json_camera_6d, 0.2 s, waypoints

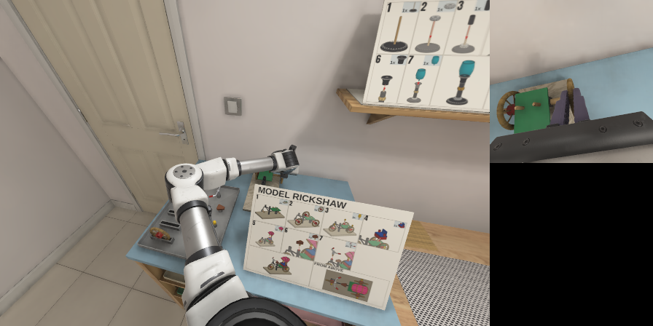R 191 43 812, 15 23 96, 97 14 -18, 9. Base. Head 9 38. Camera 627, 0 -79 -62
{"arm": {"position": [0.191, 0.043, 0.812], "rotation": [0.176, -0.964, 0.200, 0.974, 0.140, -0.180], "gripper": 0.009}, "base": [0.000, 0.000, 0.000], "head": [0.156, 0.663]}

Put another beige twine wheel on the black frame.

{"arm": {"position": [0.158, 0.038, 0.818], "rotation": [0.182, -0.961, 0.207, 0.972, 0.144, -0.188], "gripper": 0.000}, "base": [0.000, 0.000, 0.000], "head": [0.155, 0.663]}
